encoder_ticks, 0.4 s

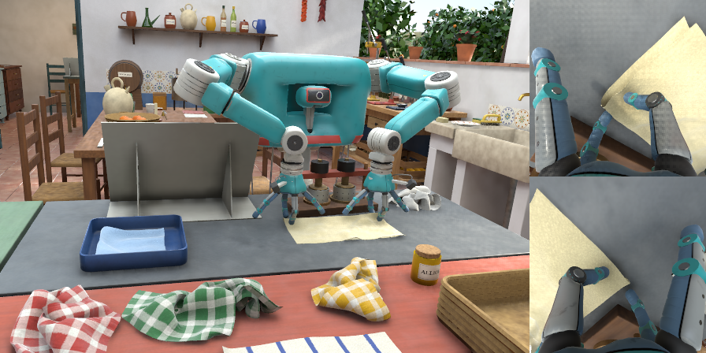R joints 80 49 -98 106 -98 63 79, 413 -192 22, -1 0 -100, -100 8 1, 37, tips 0 -25 123, 94 0 110, 0 25 123, -96 0 108. L joints 86 27 -100 87 -90 63 72, 442 66 20, 0 1 -100, 100 -8 0, 27, tips 0 20 123, 95 0 110, 0 -20 123, -96 0 109. Torso joints 474. Base. Camera 1489 -644 452, -91 32 -26, 32 95 4
2953,2608,933,3252,929,2761,2944,37,0,-25,123,94,0,110,0,25,123,-96,0,108,3028,2352,915,3036,1019,2765,2873,27,0,20,123,95,0,110,0,-20,123,-96,0,109,474,0,0,2048

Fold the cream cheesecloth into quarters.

3006,2616,955,3257,992,2797,2862,36,0,-26,123,97,0,109,0,25,123,-96,0,108,3065,2384,927,3074,1048,2785,2874,27,0,21,123,96,0,108,0,-21,123,-96,0,108,475,0,0,2048
